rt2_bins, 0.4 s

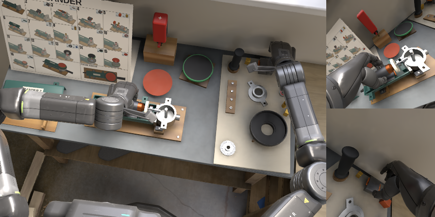R 713 -353 65, 21 1 -98, 98 1 21, 40, tips 15 9 124, 15 84 125, 6 44 74, -10 40 66, -21 39 60. L 464 68 106, 0 0 -100, -100 1 0, 27, tips 15 -26 124, 24 -68 126, 6 -68 125, -10 -43 56, -22 -42 51. Base. Camera 72 -94 1143, 36 5 -93, 16 -99 0

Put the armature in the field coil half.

0 128 128 128 128 128 128 150 128 128 128 128 128 128 128 128 128 128 128 128 128 128 128 129 128 118 126 131 132 222 128 128 128 128 128 128 128 128 128 128 128 128 128 128 128 128 128 128
